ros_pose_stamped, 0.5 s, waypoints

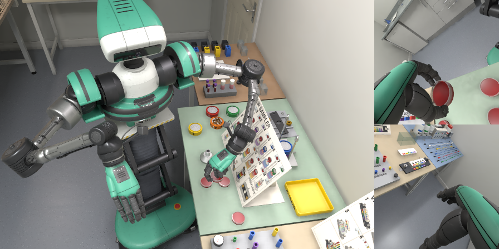R 475 -214 408, 0 0 -100, 100 0 0, 96, tips 15 -12 123, 21 106 124, 4 106 125, -13 107 122, -28 104 102. L 398 155 168, 14 -1 -99, 9 100 0, 48, tips 14 -14 125, 24 -78 125, 6 -77 125, -10 -41 57, -21 -40 52. Base. Camera 933 -311 1188, -59 35 -72, 50 87 2
right_pose: {position: {x: 0.4749, y: -0.2135, z: 0.4076}, orientation: {x: -0.707, y: -0.707, z: 0.001, w: 0.001}}
right_gripper: {position: 0.0960}
right_thumb: {thumb_x: 0.0149, thumb_y: -0.0120, thumb_z: 0.1231}
right_index: {index_x: 0.0211, index_y: 0.1056, index_z: 0.1242}
right_middle: {middle_x: 0.0039, middle_y: 0.1063, middle_z: 0.1253}
right_ring: {ring_x: -0.0125, ring_y: 0.1067, ring_z: 0.1216}
right_little: {little_x: -0.0281, little_y: 0.1044, little_z: 0.1022}
left_pose: {position: {x: 0.3983, y: 0.1546, z: 0.1680}, orientation: {x: 0.044, y: 0.997, z: -0.004, w: 0.069}}
left_gripper: {position: 0.0481}
left_thumb: {thumb_x: 0.0145, thumb_y: -0.0142, thumb_z: 0.1246}
left_index: {index_x: 0.0242, index_y: -0.0777, index_z: 0.1253}
left_middle: {middle_x: 0.0064, middle_y: -0.0769, middle_z: 0.1255}
left_ring: {ring_x: -0.0098, ring_y: -0.0408, ring_z: 0.0571}
left_little: {little_x: -0.0212, little_y: -0.0398, little_z: 0.0521}
base: {forward: 0.0000, left: 0.0000, turn_left: 0.000}

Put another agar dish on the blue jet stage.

right_pose: {position: {x: 0.4747, y: -0.2141, z: 0.4082}, orientation: {x: -0.707, y: -0.707, z: 0.000, w: 0.000}}
left_pose: {position: {x: 0.3938, y: 0.2332, z: 0.2649}, orientation: {x: 0.045, y: 0.997, z: -0.004, w: 0.066}}
left_gripper: {position: 0.0338}
left_thumb: {thumb_x: 0.0151, thumb_y: -0.0281, thumb_z: 0.1227}
left_index: {index_x: 0.0235, index_y: -0.0703, index_z: 0.1244}
left_middle: {middle_x: 0.0062, middle_y: -0.0703, middle_z: 0.1241}
left_ring: {ring_x: -0.0102, ring_y: -0.0432, ring_z: 0.0559}
left_little: {little_x: -0.0211, little_y: -0.0405, little_z: 0.0516}
base: {forward: -0.0002, left: -0.0004, turn_left: 0.000}
